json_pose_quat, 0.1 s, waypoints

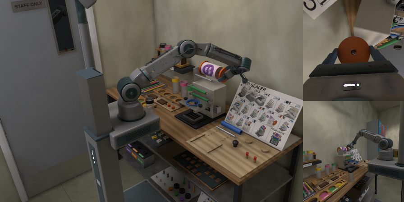R 713 -102 1063, 21 79 -58, -94 0 -34, 98. Base. Camera -618 -1255 1785, 49 75 -46, 82 -57 -7
{"arm": {"position": [0.713, -0.102, 1.063], "rotation": [0.415, -0.679, 0.574, 0.194], "gripper": 0.098}, "base": [0.000, 0.000, 0.000]}

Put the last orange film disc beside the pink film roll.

{"arm": {"position": [0.713, -0.097, 1.063], "rotation": [0.410, -0.682, 0.575, 0.191], "gripper": 0.085}}
